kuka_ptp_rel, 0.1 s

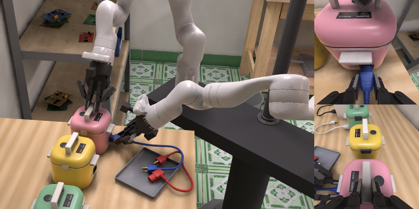R joints -26 18 -5 123 -73 28 111, 541 -370 146, 59 27 -76, 42 -91 0, 15. L joints 21 67 -58 86 -74 -29 119, 504 -276 42, 31 -64 -70, -90 -43 -1, 26. Camera 1289 468 979, -64 -49 -59, -63 77 4

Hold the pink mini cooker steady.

R: PTP_REL {A1 0.05, A2 -0.02, A3 -0.04, A4 0.04, A5 -0.07, A6 -0.07, A7 0.00}
R: GRIP(0.0)
L: GRIP(0.4)
